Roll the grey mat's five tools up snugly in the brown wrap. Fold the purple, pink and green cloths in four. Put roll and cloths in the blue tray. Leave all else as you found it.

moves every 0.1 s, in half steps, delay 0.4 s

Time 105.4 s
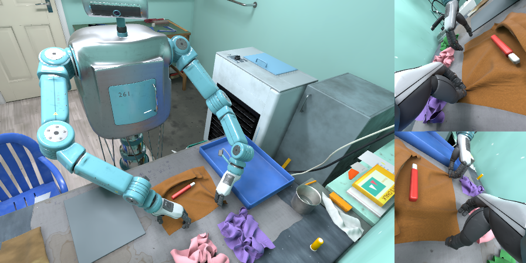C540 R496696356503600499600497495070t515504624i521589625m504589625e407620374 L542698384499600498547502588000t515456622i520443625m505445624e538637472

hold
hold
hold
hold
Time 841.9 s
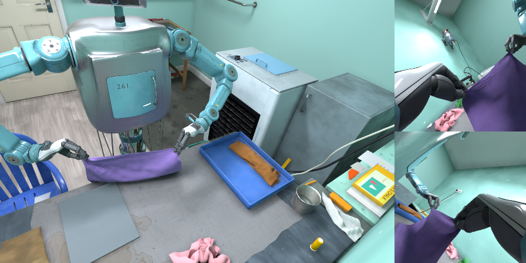C540 R411658394587550497550413497000t512545623i520550625m504555627e324595397 L495658411454568443522571567000t512459625i521452625m505450625e548625517

R503518479 L507518476
R506518478 L507518476
R506520478 L505518475
R504520477 L507518476
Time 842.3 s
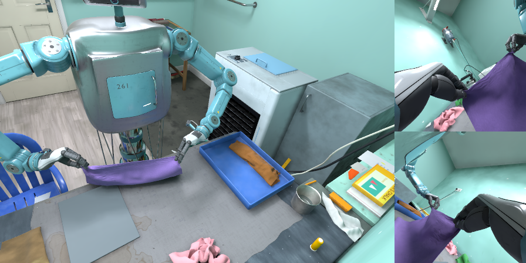C540 R412663388587550497550413497000t512545623i520550625m504555627e328599394 L497663403454568443522571567000t512459625i521452625m505450625e547628510

R504518477 L506518478
R506518478 L506520478
R505520480500502500500 L505520475
R504518481 L506518478
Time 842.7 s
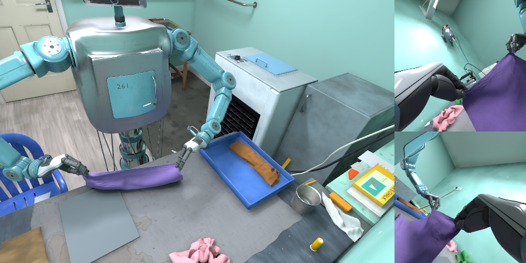C540 R413667383587550497550413497000t512545623i520550625m504555627e331602391 L498667398454568443522571567000t512459625i521452625m505450625e546630505

R502512488 L503510486
R500504496
hold
hold
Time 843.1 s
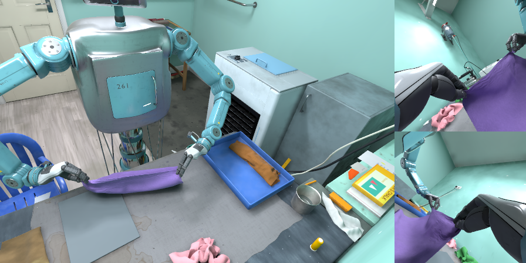C540 R414671378587550496549413497000t512545623i520550625m504555627e335605389 L499671393454568443522571567000t512459625i521452625m505450625e544632500

hold
hold
hold
R496502511 L498502515
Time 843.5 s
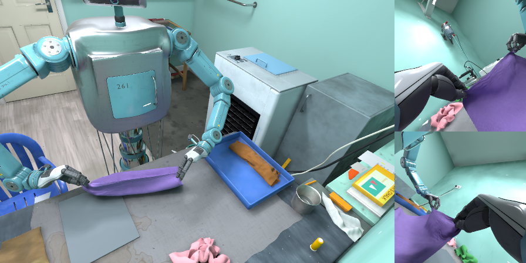C540 R415673377587550496549413497000t512545623i520550625m504555627e336607388 L499673391454568443522571567000t512459625i521452625m505450625e543633498

R493506524 L495506529
R492508530 L493508537
R493510528 L494508536
R493510528 L493510533
R495512529 L493512533
R493514528 L494516536
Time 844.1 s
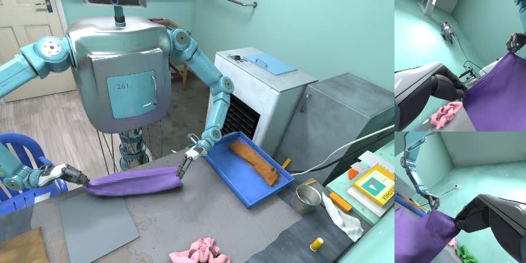C540 R414673379587550496549413497000t512545623i520550625m504555627e335607389 L499673394454569443522571567000t512459625i521452625m505450625e543633501

R494518527 L493518533
R492520526 L494520531
R493522524 L494522531
R494522522 L495522529
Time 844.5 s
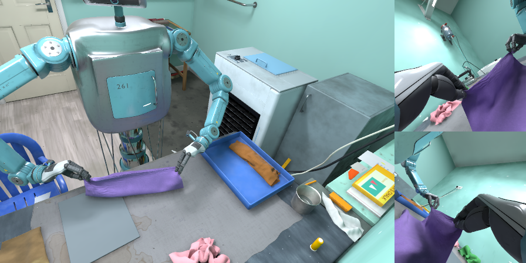C540 R413675385587550496549413497000t512545623i520550625m504555627e335608390 L497675401454569443522571567000t512459625i521452625m505450625e542634508

R494522522 L494522527
R495522520 L496522523
R497520517e513516498 L497520521
R497520514 L495520520
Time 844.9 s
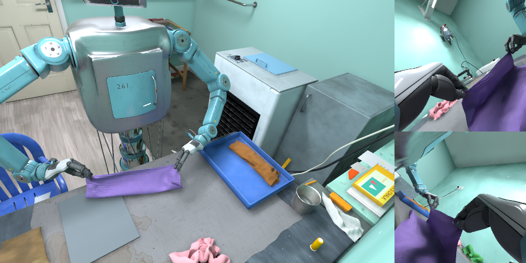C540 R411679391587549496549413497000t512545623i520550625m504555627e335611391 L496680408454568443522571567000t512459625i521452625m505450625e540636514

R498520512 L496520519
R497522514 L496522519
R496522511 L497522517
R497520510 L497522514
